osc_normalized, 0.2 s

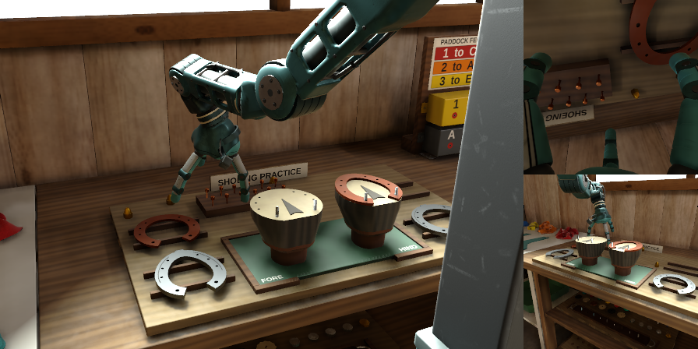R 581 143 969, 28 10 -95, 56 79 25, 148, tips 0 -84 152, 73 42 152, -73 42 153. Base. Camera -417 442 1417, 85 -36 -38, -39 -92 0

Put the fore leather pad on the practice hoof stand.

[-0.074, 0.148, -0.002, -0.149, 0.075, 0.623, -1.00, 0.000, 0.000, 0.000, 0.000, 0.000, 0.000, 0.000, 0.000, 0.000, 0.000, 0.000, 0.000]
